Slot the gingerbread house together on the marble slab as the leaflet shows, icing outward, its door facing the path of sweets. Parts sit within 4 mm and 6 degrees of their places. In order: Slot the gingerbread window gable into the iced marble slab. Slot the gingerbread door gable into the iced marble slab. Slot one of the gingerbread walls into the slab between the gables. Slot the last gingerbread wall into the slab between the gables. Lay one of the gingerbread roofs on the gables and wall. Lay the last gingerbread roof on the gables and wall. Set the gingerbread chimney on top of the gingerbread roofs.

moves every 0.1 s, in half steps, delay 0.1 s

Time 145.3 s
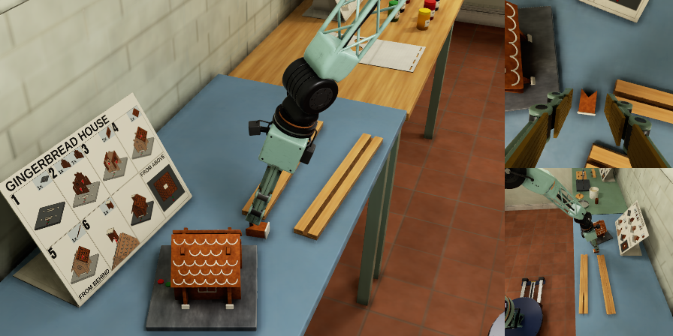C536 R504727528470595508525500597056e603555531

R500518500
R498532500
R500542500
R500544500
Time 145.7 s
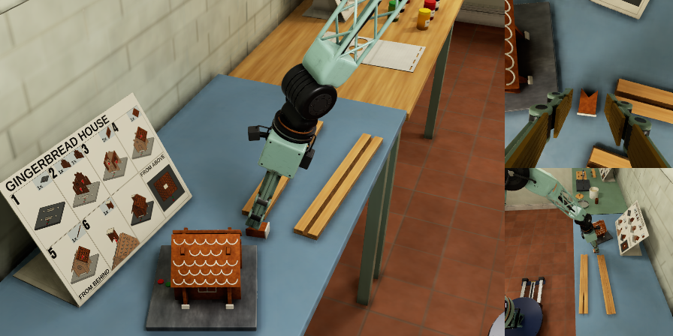C536 R504734528471595508525500597056e600559531

R500540500
R500528500
R500520500
R500508500
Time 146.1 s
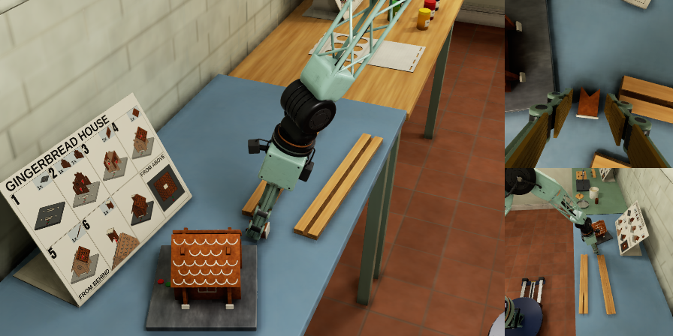C536 R504740528471595508525500597056e597563530

hold
hold
R500500500
R500500500500500500474
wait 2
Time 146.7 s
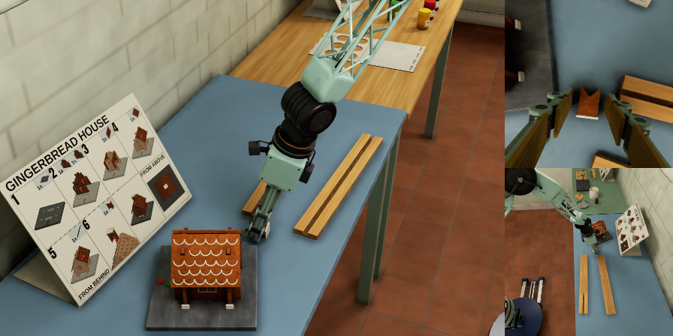C536 R504740528470595508525500597051e597563530

hold
hold
hold
R500498500
R500484500
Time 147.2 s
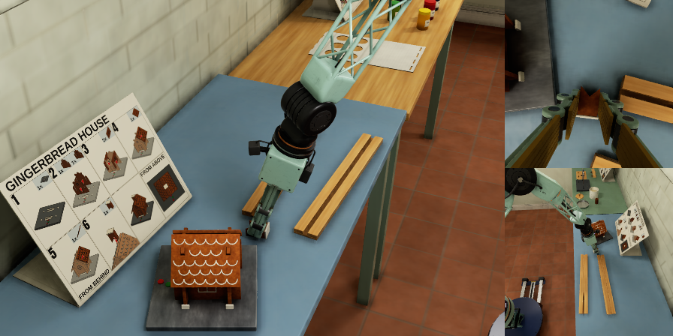C536 R504740528470595508525500597031e597563530

R500464500
R500434500
R500416500
R500418500
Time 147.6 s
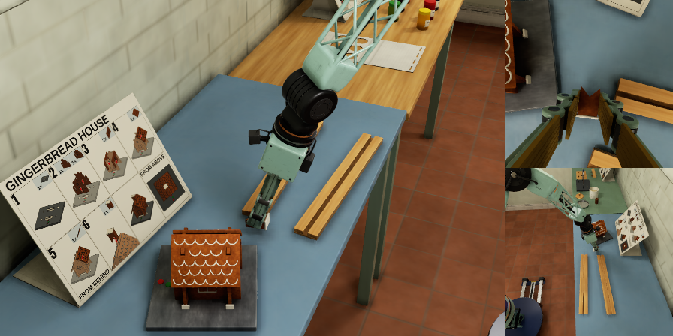C536 R504728528470595508525500597031e603555531

R500440500
R500470500
hold
hold
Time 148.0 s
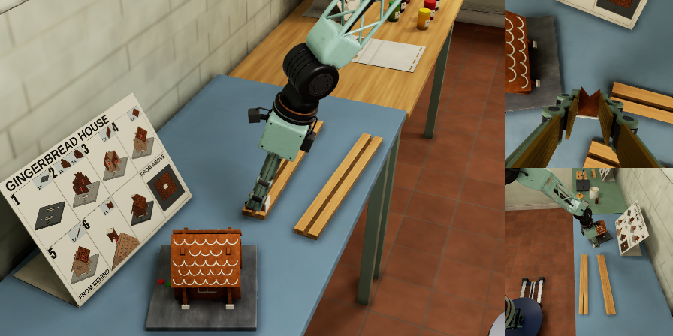C536 R504720528470595508525500597031e607550532

hold
R495494490502494500500
R488486477508484501500
R485480467520464500500
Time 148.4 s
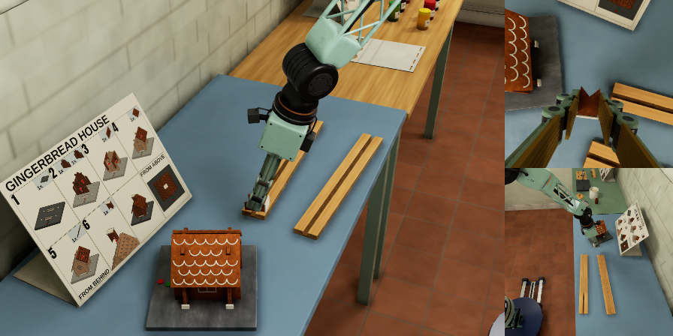C536 R503718525470595509518496598031e607550530

R483476464534446499500
R483476462544432498500
R483476464553426497500
R485478467557424495500
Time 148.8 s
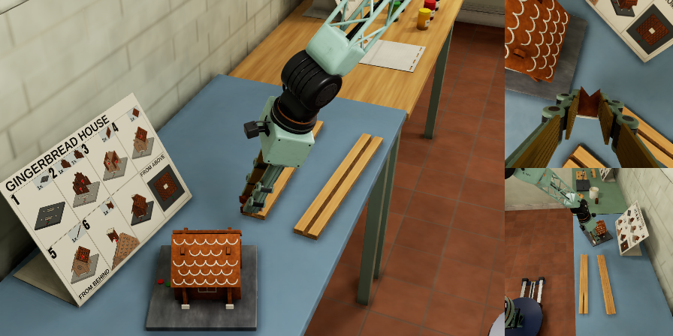C536 R500714519465592520476471593031e608551520

R483478468559426495500
R483478468561426495500
R483478468562428498500
R483478466562428498500
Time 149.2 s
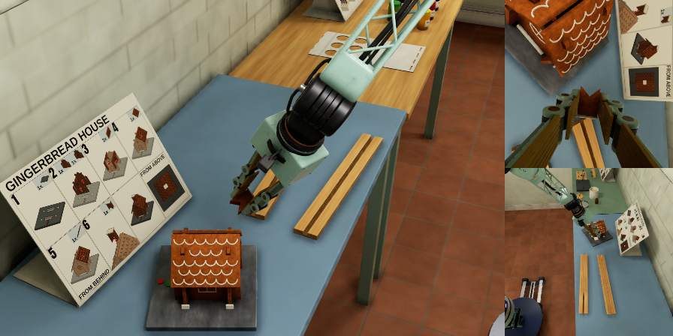C536 R497709513454582534434443549031e610552509

R483478464562430498500
R483478466564430498500
R485478465564430498500
R483476464564430498500
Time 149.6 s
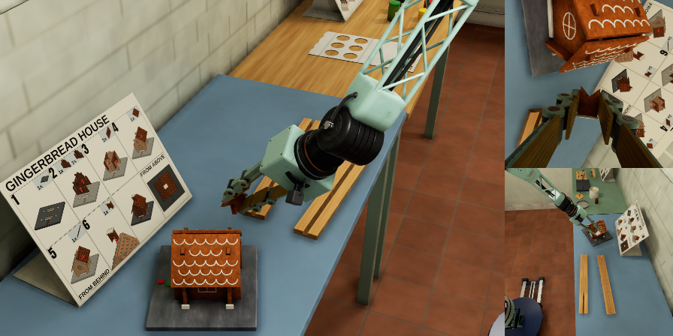C536 R493704505437567539424437484031e612554500

R481478464564430500500
R481478462564430502500
R481478460564430504500
R481476460564430506500
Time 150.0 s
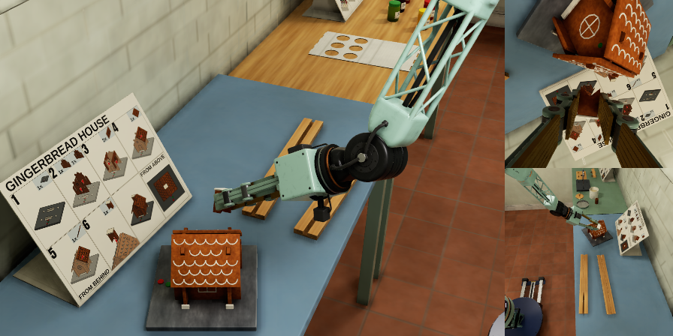C536 R489700498419551530447459426031e613555497

R480476458561430510500
R478476454555432511500
R478480450547436512500
R483494460531456509500
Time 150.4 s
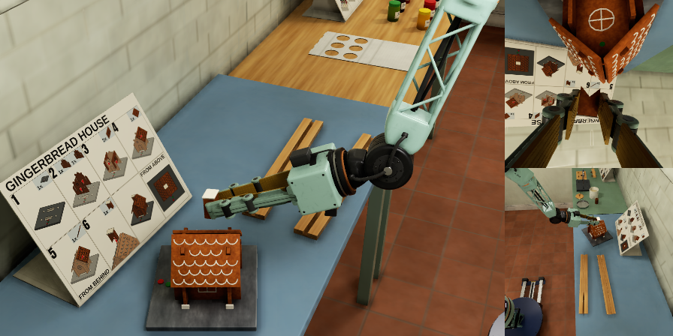C536 R485694488408537508489494401031e610556500

R488510475513476507500
R495518486
R498518498
R500510500
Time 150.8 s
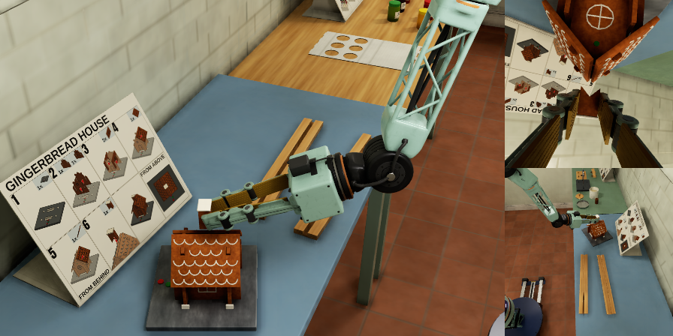C536 R484697484406534500500500400031e607559501

R500504502500498500500
hold
hold
R500506500
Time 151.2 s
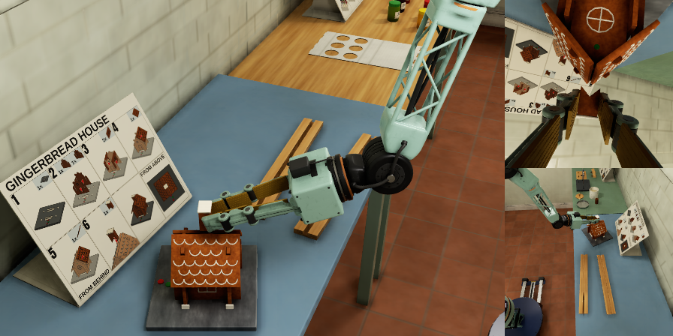C536 R484698484406534500501500400031e606560501

R500512500
R500518500
R500522502
R500522502
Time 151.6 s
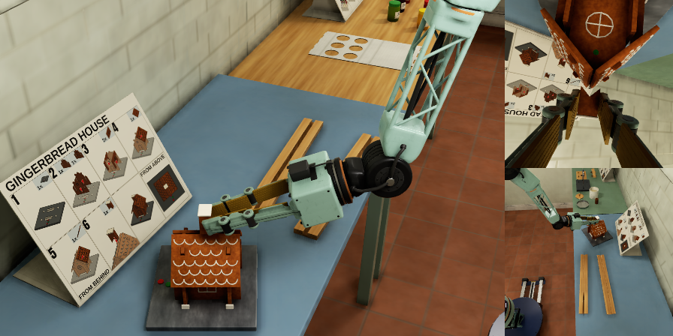C536 R484701485406534500501500400031e605562501

R500520500
R500514500
R500510500
hold
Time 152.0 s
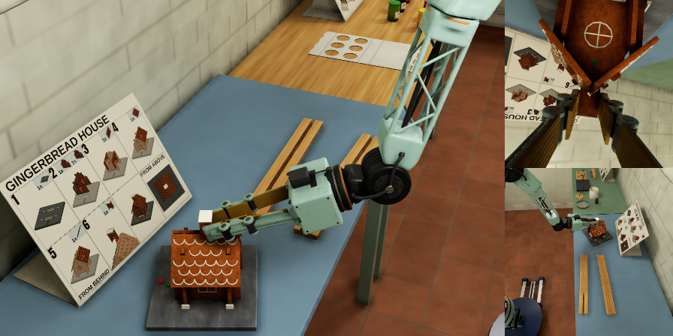C536 R484704485406534500501500400031e603565500

hold
R500502500500500500524
hold
hold
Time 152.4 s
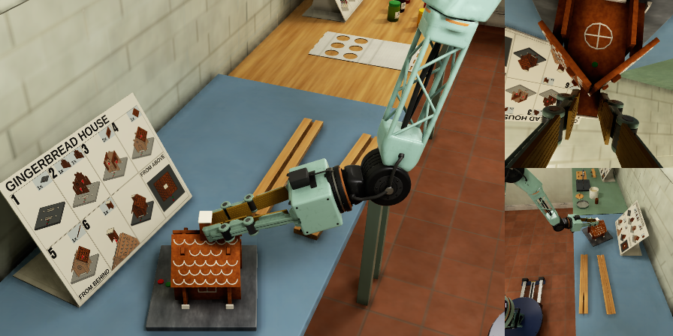C536 R484704485406534499501500400047e603565500

hold
R500498500
hold
R500498500
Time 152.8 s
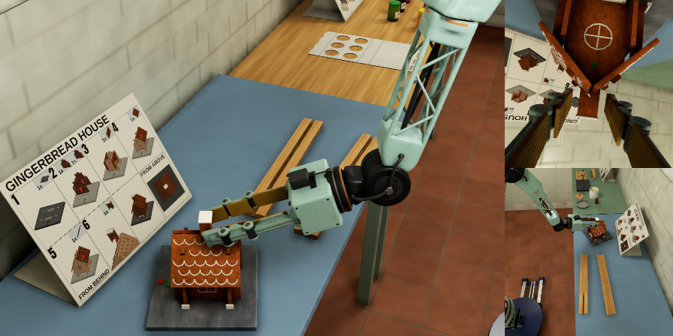C536 R484704485406534499501500400056e603565500

R500492500
R500480500
R500462500
R504442500
